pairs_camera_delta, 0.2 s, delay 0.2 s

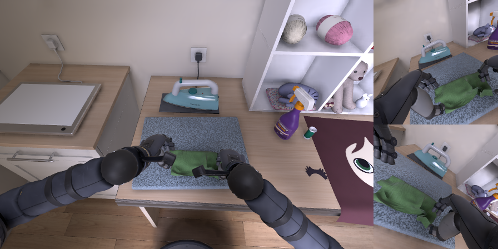R 116 155 603, -5 60 80, 13 -79 60, 30, tips 15 26 124, 24 71 125, 6 69 125, -10 40 65, -21 39 59. L -55 103 576, 35 53 77, -4 83 -56, 45, tips 15 -17 124, 21 -77 125, 4 -77 125, -13 -78 122, -28 -79 110. Base. Head 0 50. Camera 1379, 0 -64 -77

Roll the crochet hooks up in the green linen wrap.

R: position x=-6 y=+19 z=+19 rotation rx=-0.2 ry=+6.4 rz=+5.6 grip=+1 thumb thumb_x=+0 thumb_y=-1 thumb_z=+0 index index_x=+0 index_y=-3 index_z=+0 middle middle_x=+0 middle_y=+0 middle_z=+1 ring ring_x=+0 ring_y=+0 ring_z=+1 little little_x=+0 little_y=+0 little_z=+0 | L: position x=+0 y=+0 z=+0 grip=+1 thumb thumb_x=+0 thumb_y=+0 thumb_z=+0 index index_x=+0 index_y=+0 index_z=+0 middle middle_x=+0 middle_y=+1 middle_z=+0 ring ring_x=+0 ring_y=+0 ring_z=+0 little little_x=+0 little_y=+0 little_z=+0 | base forward=+0 left=+0 turn_left=+0.0 | head pan=+0.0 tilt=-0.1
